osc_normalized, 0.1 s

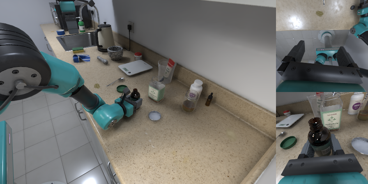R 743 -170 47, 96 24 -14, 25 -97 1, 47. L 593 110 354, 0 0 -100, -24 -97 0, 94. Camera 421 -617 518, 48 64 -61, 81 -59 2

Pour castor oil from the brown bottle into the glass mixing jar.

[0.000, 0.000, 0.000, 0.000, 0.000, 0.000, 0.20, 0.000, 0.000, 0.000, 0.000, 0.000, 0.000, -1.00]
